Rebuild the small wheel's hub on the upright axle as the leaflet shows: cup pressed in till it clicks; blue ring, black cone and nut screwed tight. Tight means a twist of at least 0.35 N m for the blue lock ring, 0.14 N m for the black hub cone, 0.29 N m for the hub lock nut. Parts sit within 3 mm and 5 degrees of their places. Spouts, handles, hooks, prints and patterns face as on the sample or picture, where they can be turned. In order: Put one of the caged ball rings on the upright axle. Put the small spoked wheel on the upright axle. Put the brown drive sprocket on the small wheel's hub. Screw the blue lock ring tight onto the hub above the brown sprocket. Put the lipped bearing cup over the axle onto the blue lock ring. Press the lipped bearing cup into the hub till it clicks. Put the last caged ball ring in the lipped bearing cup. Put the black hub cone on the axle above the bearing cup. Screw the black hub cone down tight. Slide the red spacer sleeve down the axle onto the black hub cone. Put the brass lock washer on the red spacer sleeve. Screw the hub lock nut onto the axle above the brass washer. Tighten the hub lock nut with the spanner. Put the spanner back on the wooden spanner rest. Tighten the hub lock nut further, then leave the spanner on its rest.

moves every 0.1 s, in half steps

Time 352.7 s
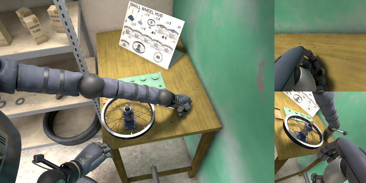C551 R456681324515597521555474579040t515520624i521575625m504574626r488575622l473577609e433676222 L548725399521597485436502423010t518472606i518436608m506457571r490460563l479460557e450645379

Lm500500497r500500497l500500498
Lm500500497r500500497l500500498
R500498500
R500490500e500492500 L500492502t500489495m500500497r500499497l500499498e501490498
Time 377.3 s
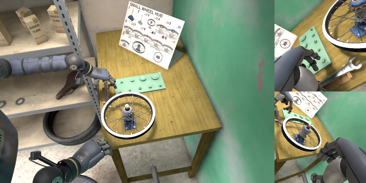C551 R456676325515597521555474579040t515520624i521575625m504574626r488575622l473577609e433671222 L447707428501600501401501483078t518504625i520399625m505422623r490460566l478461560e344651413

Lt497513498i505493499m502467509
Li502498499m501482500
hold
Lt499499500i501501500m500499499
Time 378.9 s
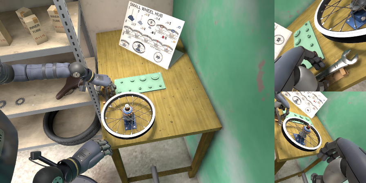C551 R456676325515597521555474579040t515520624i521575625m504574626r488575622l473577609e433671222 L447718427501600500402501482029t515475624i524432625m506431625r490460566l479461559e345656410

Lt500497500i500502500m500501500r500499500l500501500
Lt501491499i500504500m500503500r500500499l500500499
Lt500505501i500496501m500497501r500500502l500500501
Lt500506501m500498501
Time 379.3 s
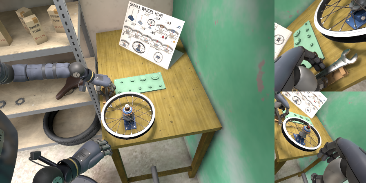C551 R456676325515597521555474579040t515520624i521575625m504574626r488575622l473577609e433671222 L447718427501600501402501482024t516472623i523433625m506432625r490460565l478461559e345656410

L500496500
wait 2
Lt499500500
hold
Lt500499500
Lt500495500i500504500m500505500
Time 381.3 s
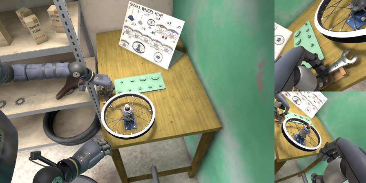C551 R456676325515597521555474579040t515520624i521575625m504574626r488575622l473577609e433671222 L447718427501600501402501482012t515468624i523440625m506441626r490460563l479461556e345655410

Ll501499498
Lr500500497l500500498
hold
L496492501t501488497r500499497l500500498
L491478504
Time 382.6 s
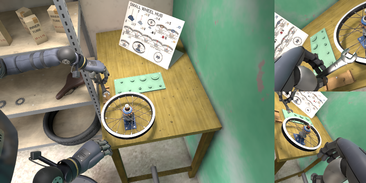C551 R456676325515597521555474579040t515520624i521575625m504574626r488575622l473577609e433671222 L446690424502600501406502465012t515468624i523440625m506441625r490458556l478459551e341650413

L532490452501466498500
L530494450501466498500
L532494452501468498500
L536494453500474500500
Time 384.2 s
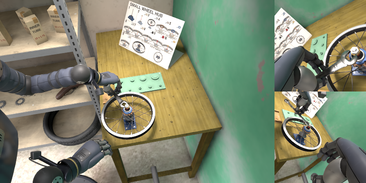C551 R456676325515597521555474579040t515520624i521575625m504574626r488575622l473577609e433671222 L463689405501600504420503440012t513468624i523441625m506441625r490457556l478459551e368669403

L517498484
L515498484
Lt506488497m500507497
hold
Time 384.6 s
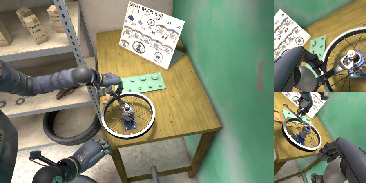C551 R456676325515597521555474579040t515520624i521575625m504574626r488575622l473577609e433671222 L465689403501600504420503441000t514460622i523444624m506446623r490457556l478459551e370670402

Lm500503499
Li500501500
Lt499505503i501500501m501500502r500503510l501502509
L499502502i501500501
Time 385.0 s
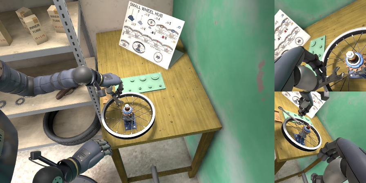C551 R456676325515597521555474579040t515520624i521575625m504574626r488575622l473577609e433671222 L465689403501600504420503441000t515460623i523445624m506447624r490459562l479460556e371670402

Lt499502502i501501501m500502501
Lt500498501i500503501m500503501l500500502
Lt500496501i500503501
Lt500496500i500504500
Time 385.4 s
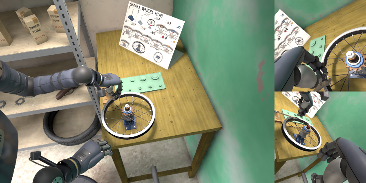C551 R456676325515597521555474579040t515520624i521575625m504574626r488575622l473577609e433671222 L465689403501600504420503441000t515460625i524447626m507449626r490460566l479461560e370670402

Lt500495499i500503499m500503499
Lt501492497i499505498m499504497r500500498l500500498
Lt500496498i499502499m499502498r500500497
Lt500496499r500500497l501500497
R501502506 L497500505498500499500t500497499i500501500
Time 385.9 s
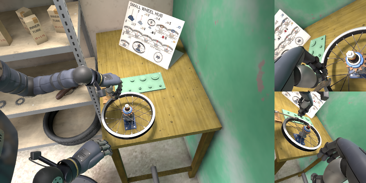C551 R456676325515597521555474579040t515520624i521575625m504574626r488575622l473577609e433671222 L465689403501600504420503441000t515458624i523449625m506449625r490460563l479461557e370670402

R507510523502496500500 L489504515492502494500t500504500i500495501m501495501r500500501l501500500
R511518540504492499500 L481506525486502491500t500513500i501488500m501486500r500500502l500500502
R514522552503490497500 L478508530481502490500t500517500i501483500m500484500
R517524556503488497500 L477510534481504488500i500487500m500487500r500500502l500500502
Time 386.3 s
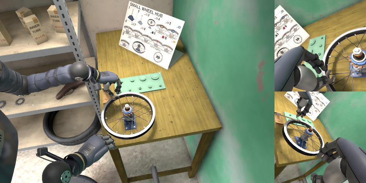C551 R458680332514596523551472581040t515520624i521575625m504574626r488575622l473577609e435672227 L462690407507600494419502441016t515469624i524438626m507437625r490460564l479461558e362668403

R518526560503488497500 L474512537480504486500
R518528561505488497500 L474514537478502485500
R519528563506488499500 L473516535478502485500
R518528561504488499500 L475518534478502485500
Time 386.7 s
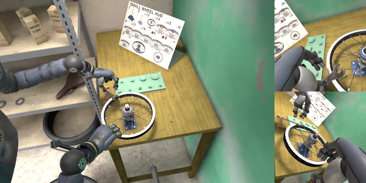C551 R462686346513595528543469585040t515520624i521575625m504574626r488575622l473577609e439672236 L457693415518596478418502443029t515475624i524431626m507431625r490460566l479461559e349664402

R519528555503490497500 L479520532478502487500
R515530548503492497500 L482520527481504488500
R511528537504494499500 L485518522485504489500
R508526525504494499500 L486516518488502491500
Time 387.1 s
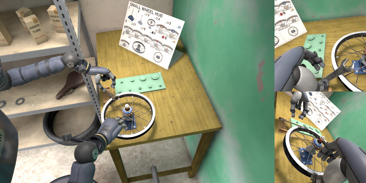C551 R466692357513594530537467587040t515520624i521575625m504574626r488575622l473577609e441672243 L453697421526590464417502445030t515476624i524431626m507431625r490460566l479461560e343660403

R505526513 L489512515490500492500
R503522505 L492508510493500496500
R500512500
hold
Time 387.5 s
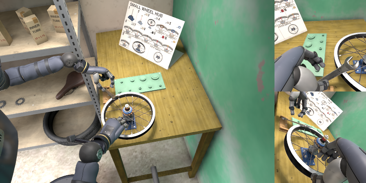C551 R467697359512594532535466587040t515520624i521575625m504574626r488575622l473577609e441672244 L451699423529586459416502445030t515476624i524431626m507431625r490460566l479461560e341659403

L500500500
hold
L501506498
L505520495
L506530492
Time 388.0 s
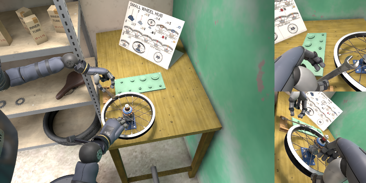C551 R467697359513594532535466587040t515520624i521575625m504574626r488575622l473577609e441672244 L452701422529586459416502445030t515476624i524431626m507431625r490460566l479461560e342660402

R500500500 L506530490
L506524492500502498500
L506518490
L504514493500500500500
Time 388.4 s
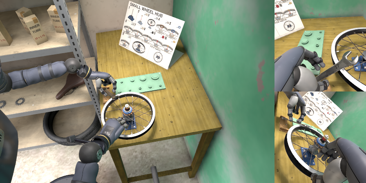C551 R467697359513594532535466587040t515520624i521575625m504574626r488575622l473577609e441672244 L453707420529586458416502446030t515476624i524431626m507431625r490460566l479461560e343662401

hold
L501502498
hold
L500500500
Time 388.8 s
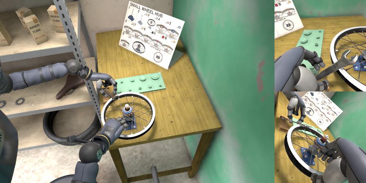C551 R467697359513594532535466587040t515520624i521575625m504574626r488575622l473577609e441672244 L454708420529586458416502446030t515476624i524431626m507431625r490460566l479461560e344662400

Lt500495500i500506500m500505500
hold
Lt500495500i500507500m500505500
Lt500496500i500507500m500505500
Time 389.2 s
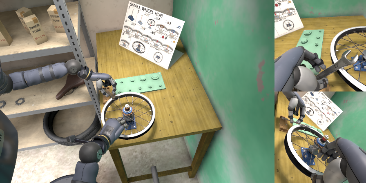C551 R467697359513594532535466587040t515520624i521575625m504574626r488575622l473577609e441672244 L454708420529586458416502446018t515470624i524438626m507436625r490460566l479461560e344662400

Lt500496500i500507500m500505500
Lt500496500i500507499m500505500
Lt500501500i500501499m500505500
Lm500506500
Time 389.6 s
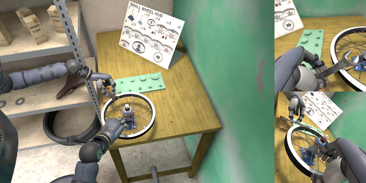C551 R467697359513594532535466587040t515520624i521575625m504574626r488575622l473577609e441672244 L454708420529586458416502446015t515471625i524442626m507442626r490460566l479461560e344662400

Lt500494499i499504499m500501499
Lt501488497i499507499m499502498r500499499l500500499
Lt501484496i499508498m499503497r500500497l500500497
Lm499505498l501500497
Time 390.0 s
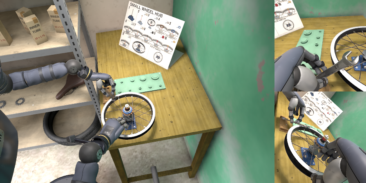C551 R467697359513594532535466587040t515520624i521575625m504574626r488575622l473577609e441672244 L453708420529586458416502446012t515470625i525443626m506442625r490460564l479461558e344662400

Li498508497m500505498r500500497
Lr500500497l501499498
Ll500500498
Lr500500497l500500498
Ll500500498
Lr500499497l500499498
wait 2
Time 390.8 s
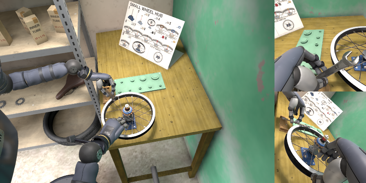C551 R467697359513594532535466587040t515520624i521575625m504574626r488575622l473577609e441672244 L454708420529586458416502446012t515470625i524443626m506442625r490459558l479460553e344662400

Lm500504498r500499498l500499498
hold
L500490498
L501474496502498501500t502486496i498508497r499498499
L502466491510496506500
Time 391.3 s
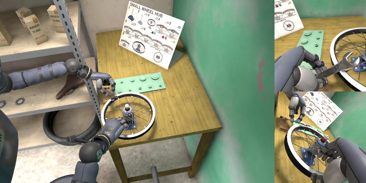C551 R467697359513594532535466587040t515520624i521575625m504574626r488575622l473577609e441672244 L454705420529587459416502445012t514470625i524443626m507442625r490458556l478459551e343662400

L503468485517496510500
L502472483519496512500
L503474485519494512500
L503476485519494512500
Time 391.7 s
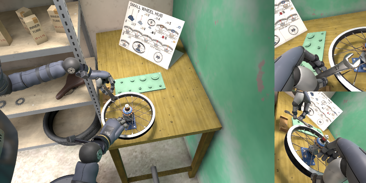C551 R467697359513594532535466587040t515520624i521575625m504574626r488575622l473577609e441672244 L454699417523593472418503442012t514470625i524443626m507442625r490457556l478459551e345664399

L503476485519494512500
L503476485521494512500
L502476483521494512500
L502476483519494512500
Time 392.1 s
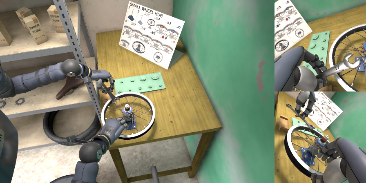C551 R467697359513594532535466587040t515520624i521575625m504574626r488575622l473577609e441672244 L454695414515598488421505439012t514470625i524443626m507442625r490457556l478459551e349666398

L503476485519494512500
L508478482519496512500
L517480476517496510500
L525484474512496507500
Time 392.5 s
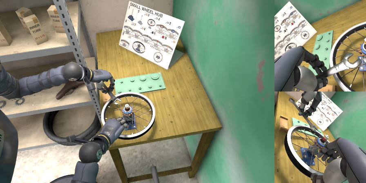C551 R467697359513594532535466587040t515520624i521575625m504574626r488575622l473577609e441672244 L456690411507600503423507436012t514470625i524443626m507442625r490457556l478459551e357669398

L529492475
L523496482502500501500t504486496
L508498492
hold
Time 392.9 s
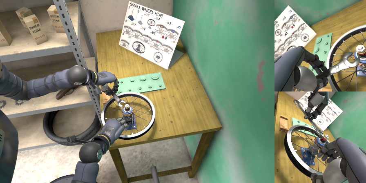C551 R467697359512594532535466587040t515520624i521575625m504574626r488575622l473577609e441672244 L460689407505600506424508436012t515469625i524443626m507442625r490457556l478459551e364672397

hold
hold
L502498500498500499500
L504498499495500497500
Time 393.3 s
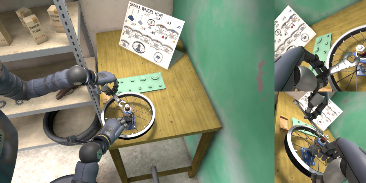C551 R467697359513594532535466587040t515520624i521575625m504574626r488575622l473577609e441672244 L460689407505600505424508436012t515469625i524443626m507442625r490457556l478459551e364672397

L506498499493498496500
L504498499493498496500
L502498500
hold
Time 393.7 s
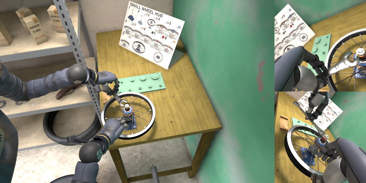C551 R467697359513594532535466587040t515520624i521575625m504574626r488575622l473577609e441672244 L461689407508600501424507435012t515469625i524443626m507442625r490457556l478459551e364672397

hold
L499498496
L499496494
hold
